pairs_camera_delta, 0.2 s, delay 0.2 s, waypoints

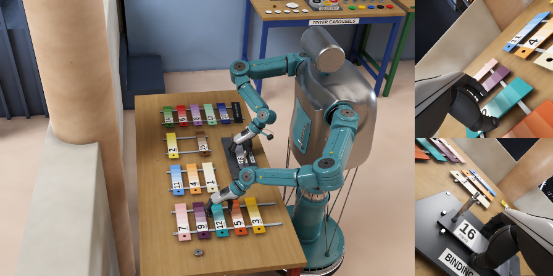R 152 74 2051, -3 78 62, -99 7 -13, 45, tips 15 17 124, 21 76 125, 4 77 126. L 47 290 1740, -3 79 61, 99 -7 13, 51, tips 15 -14 125, 21 -80 125, 4 -80 125. Base. Camera 1333, 2 -79 -61

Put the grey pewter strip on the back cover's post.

R: position x=+0 y=+0 z=+0 rotation rx=-0.4 ry=+0.1 rz=+0.0 grip=+8 thumb thumb_x=+0 thumb_y=-5 thumb_z=+0 index index_x=+0 index_y=+3 index_z=+0 middle middle_x=+0 middle_y=+3 middle_z=+0 | L: position x=-1 y=+0 z=+0 rotation rx=+0.4 ry=-0.4 rz=-0.7 grip=-1 thumb thumb_x=+0 thumb_y=-1 thumb_z=-1 index index_x=+0 index_y=-1 index_z=+0 middle middle_x=+0 middle_y=+0 middle_z=+0 | base forward=+0 left=+0 turn_left=+0.0
